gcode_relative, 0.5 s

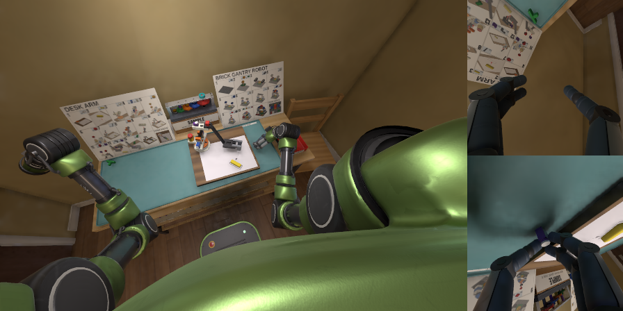R 524 -311 35, 23 57 -79, -71 66 26, 5, tips 0 -13 146, 12 13 147, -12 6 147. L 569 495 282, 65 41 -64, -58 81 -8, 58, tips 0 39 145, 12 -37 146, -12 -37 147. Base. Camera 96 -22 771, 47 -16 -87, -33 -94 0

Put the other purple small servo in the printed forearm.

T1 G91 G1 X0.0 Y0.0 Z0.0 A0.0 B0.0 C0.0 S0.0
T1 M100 (thumb) 0.0 13.9 -6.2
T1 M100 (index) 0.0 -13.9 -5.4
T1 M100 (middle) 0.0 -8.5 -5.1
T2 G91 G1 X0.0 Y0.0 Z0.0 A0.0 B0.0 C0.0 S59.0
